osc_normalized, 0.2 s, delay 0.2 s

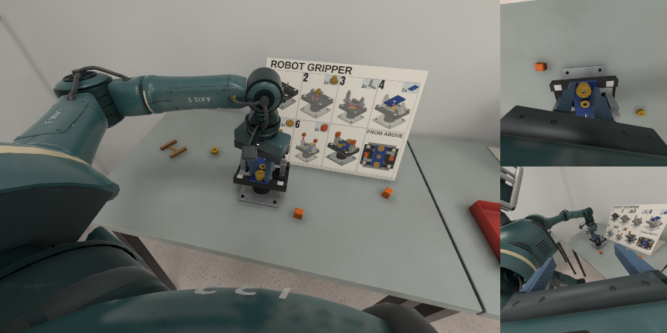R 280 -302 363, 17 97 -19, 98 -18 -5, 110. L 417 219 103, 0 0 -100, -3 100 0, 31. Base. Head 33 45. Camera 98 44 485, 60 38 -70, 54 -84 0

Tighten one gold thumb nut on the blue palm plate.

[0.000, 0.000, 0.000, 0.000, 0.000, 0.000, -1.00, -0.002, -0.002, -0.001, 0.001, -0.001, 0.660, 0.43, 0.000, 0.000, 0.000, 0.000, 0.000]
